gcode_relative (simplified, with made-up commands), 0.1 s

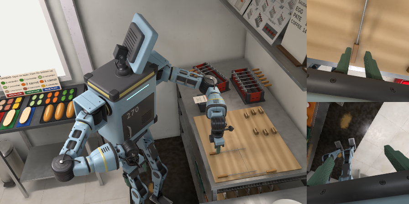R 298 -269 134, 0 0 -100, 0 -100 0, 110. L 489 197 55, -1 1 -100, 74 -67 -1, 29. Base. Camera 1106 -811 1337, -59 54 -61, 73 67 -12

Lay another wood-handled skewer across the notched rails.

T2 G91 G1 X-0.9 Y0.1 Z-7.7
